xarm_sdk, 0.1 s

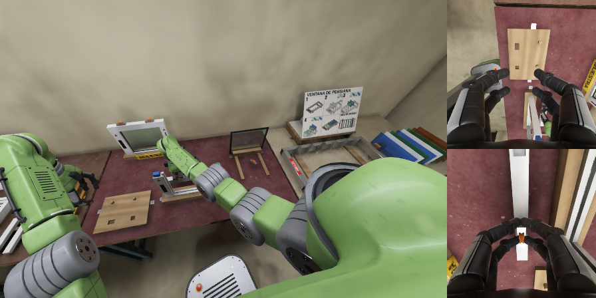R 623 -4 56, 1 1 -100, -97 26 -1, 0, tips 18 -8 146, 18 5 146, -18 11 146, -18 -11 145. L 544 322 265, 0 0 -100, 97 -26 0, 40, tips 18 28 147, 18 -28 146, -18 -29 146, -18 28 147. Base. Camera 101 -33 797, 60 -29 -75, -43 -90 0
right.set_servo_cartesian([623.1, -4.5, 56.2, -179.7, 0.7, -104.8])
right.set_gripper_position(0)
right.move_thumb(18.4, -7.5, 146.1)
right.move_index(18.4, 5.3, 146.1)
right.move_middle(-18.4, 10.8, 145.8)
right.move_ring(-18.4, -11.2, 145.5)
left.set_servo_cartesian([543.9, 322.5, 265.2, 179.8, -0.1, 74.9])
left.set_gripper_position(270)
left.move_thumb(18.2, 28.1, 146.9)
left.move_index(18.4, -27.9, 146.4)
left.move_middle(-18.4, -28.5, 146.4)
left.move_ring(-18.4, 28.0, 146.7)
base.move(0.0, 0.0, 0.0)

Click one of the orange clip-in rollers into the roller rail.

right.set_servo_cartesian([623.5, -4.1, 55.6, -179.7, 0.5, -104.9])
right.move_thumb(18.4, -4.9, 144.9)
right.move_index(18.4, 1.2, 144.3)
right.move_middle(-18.4, 4.5, 144.6)
right.move_ring(-18.4, -7.0, 144.4)
left.set_servo_cartesian([546.3, 322.8, 264.0, 179.9, -0.1, 74.9])
left.set_gripper_position(275)
left.move_index(18.4, -28.1, 146.4)
left.move_middle(-18.4, -28.1, 146.4)
left.move_ring(-18.4, 28.3, 146.7)
base.move(0.1, 0.1, 0.0)
